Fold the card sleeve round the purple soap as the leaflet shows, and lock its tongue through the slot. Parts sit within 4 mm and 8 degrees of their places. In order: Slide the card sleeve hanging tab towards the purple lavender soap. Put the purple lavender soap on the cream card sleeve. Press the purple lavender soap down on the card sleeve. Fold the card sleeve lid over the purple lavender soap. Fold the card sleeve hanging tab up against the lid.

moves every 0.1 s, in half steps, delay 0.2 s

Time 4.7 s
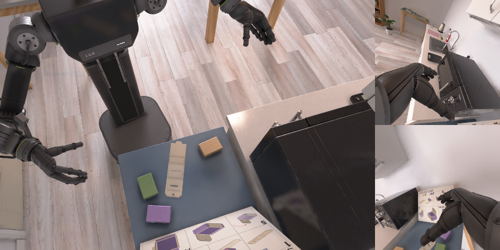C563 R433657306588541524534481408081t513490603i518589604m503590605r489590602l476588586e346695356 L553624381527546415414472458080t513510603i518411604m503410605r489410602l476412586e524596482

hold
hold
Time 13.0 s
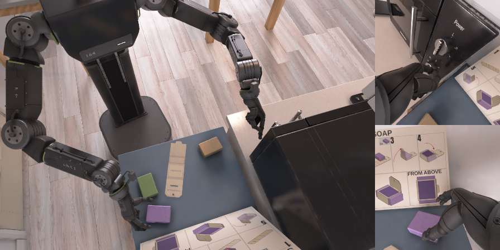C563 R471719278569572496494501400073t513497604i520582605m505582605r491534556l482533550e374679335 L552690339455551427413457524000t528434579i524411604m504466554r492468550l482468546e539678449

L388552424499542480500
L386554425499542480500
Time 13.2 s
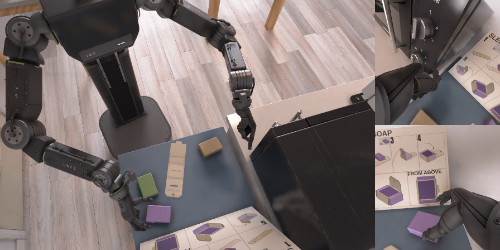C563 R471719278569572496494501400073t513497604i520582605m505582605r491533556l482533550e374679335 L543695332450554432414461534000t528434579i524411604m504466554r492468550l482468546e537681443

L386554431497542477500
L383558433497542477500
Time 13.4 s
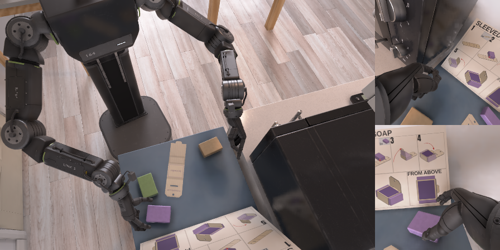C563 R471719278570572496494501400073t513497604i520582605m505582605r491533556l482533550e374680335 L534699326445557439417466544000t528434579i524411604m504466554r492468550l482468546e534683438

L382558439495542475500
L383562443496542473500
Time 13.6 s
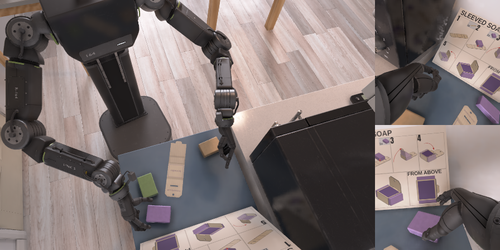C563 R471719278570572496494501400073t513497604i520582605m505582605r491533556l482533550e373679335 L524704321442560445420472554000t528434579i524411604m504466554r492468550l482468546e531686433

L387562448496542473500
L388564452494542471500e459514441
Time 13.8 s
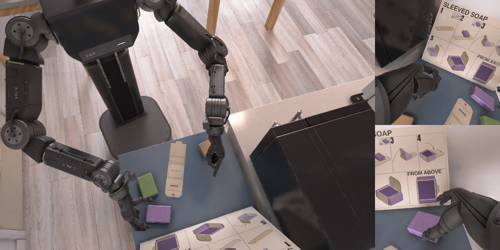C563 R471719278570572496494501400073t513497604i520582605m505582605r491533556l482533550e373679335 L515709316440563451426478563000t528434579i524411604m504466554r492468550l482468546e528688428

L392562457493540472500e458512443
L396562462491540471500e458510446
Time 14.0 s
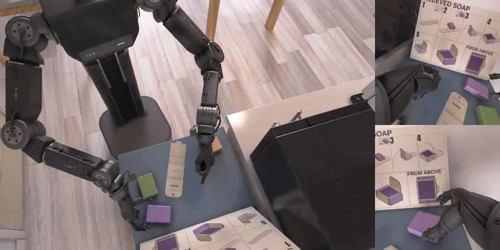C563 R471719278570572496494501400073t513497604i520582605m505582605r491533556l482533550e373680335 L506715312440568458432484572000t528434579i524411604m504466554r492468550l482468546e524690423

L409556469491534474500
L424548474494530477500
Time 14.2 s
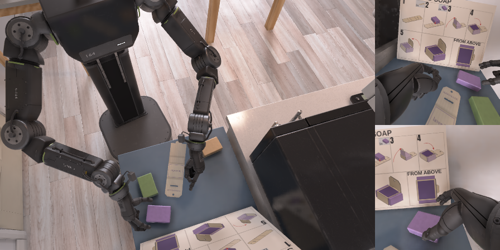C563 R471719278570572496494501400073t513497604i520582605m505582605r491533556l482533550e373680335 L497720308441571463440491579000t528434579i524411604m504466554r492468550l482468546e521691419

L449532485494520484500
hold
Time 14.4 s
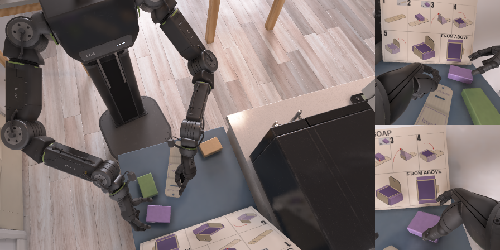C563 R471719278570572496494501400073t513497604i520582605m505582605r491533556l482533550e373680335 L491725306442575467447497585000t528434579i524411604m504466554r492468550l482468546e518691415

hold
hold
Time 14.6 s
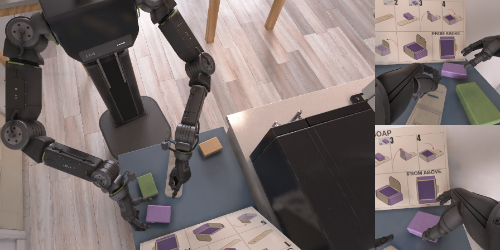C563 R471719278570572496494501400073t513497604i520582605m505582605r491533556l482533550e373680335 L487727305444576468451500587000t528434579i524411604m504466554r492468550l482468546e516692414

L500500503
hold
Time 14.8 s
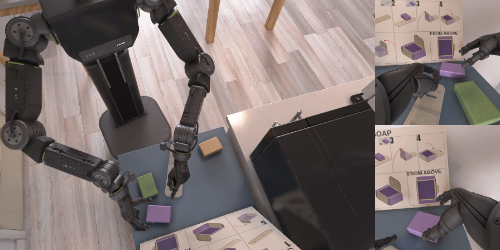C563 R471719278570572496494501400073t513497604i520582605m505582605r491533556l482533550e373680335 L487727305444576468451500587000t528434579i524411604m504466554r492468550l482468546e516692414

R505504503 L500506503
R516518507498498501500 L500524503
R526534510 L498542504500498500500
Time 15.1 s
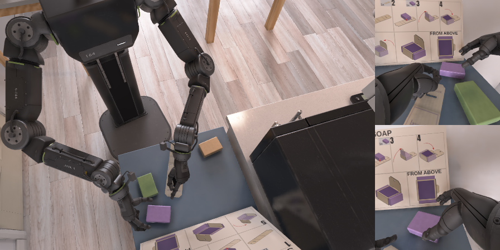C563 R471719278570572496494501400073t513497604i520582605m505582605r491533556l482533550e374680335 L487727305444576468451500587000t528434579i524411604m504466554r492468550l482468546e516692414

R526550510 L498552504
R521556506e534520513 L499546506500498500500
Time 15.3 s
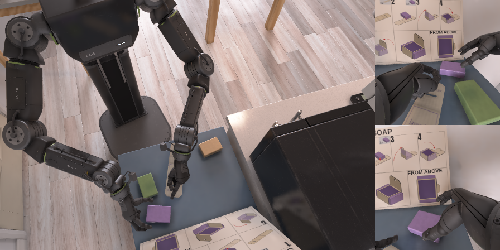C563 R473721279569572496495500400073t513497604i520582605m505582605r491534556l482533550e376681335 L487730305444576468451500587000t528434579i524411604m504466554r492468550l482468546e515693414

R509552505 L500528510
R505538503t500505500i500496500m500495500 L501514523
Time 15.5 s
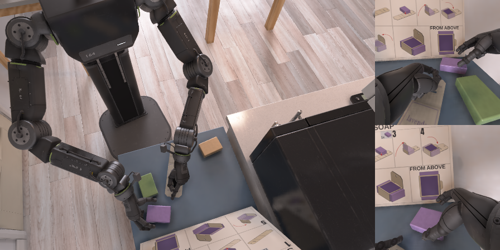C563 R475726279569572497495500400073t513497604i520582605m505582605r491533556l482533550e378683337 L487734305444576468450500587000t528434579i524411604m504466554r492468550l482468546e514694414

Rt500506500i500495500 L503506544
R500510503t500506500i500495500m500495500 L503506560
